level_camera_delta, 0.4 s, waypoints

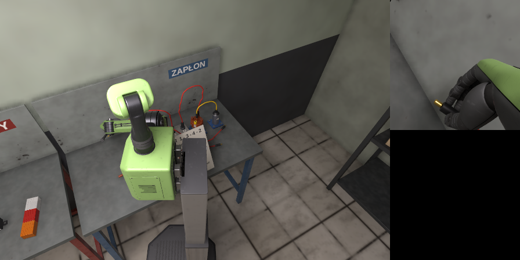R -550 1185 1041, 10 95 30, -76 -12 64, 10, tips 15 34 124, 24 59 126, 7 58 126, -10 43 56. Base. Camera 1348, -1 75 67, 100 1 0

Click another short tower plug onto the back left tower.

R511433505521481485490t503518494i498489496m499492496r500500500 B500500500
